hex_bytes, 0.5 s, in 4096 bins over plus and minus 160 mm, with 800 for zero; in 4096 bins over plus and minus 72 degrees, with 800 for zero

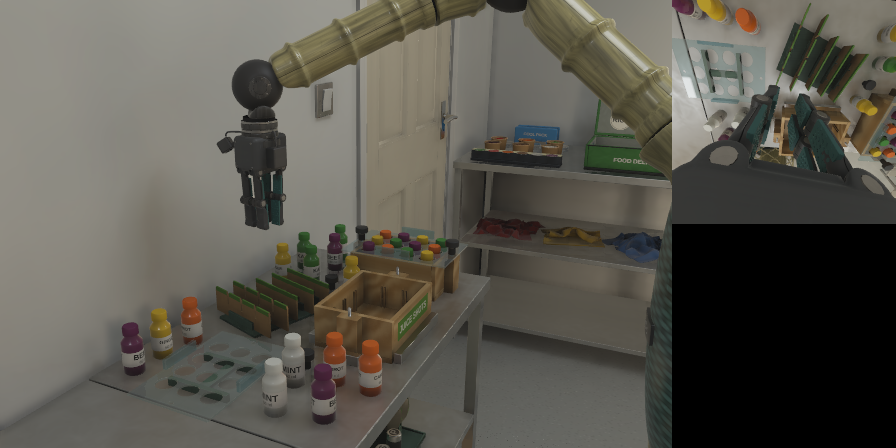R -134 340 1134, 1 100 -1, 64 0 77, 24. Base. Camera 1399, 0 30 95, 100 1 0

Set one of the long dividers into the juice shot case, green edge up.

AB595BD0080A80489DC99800800800
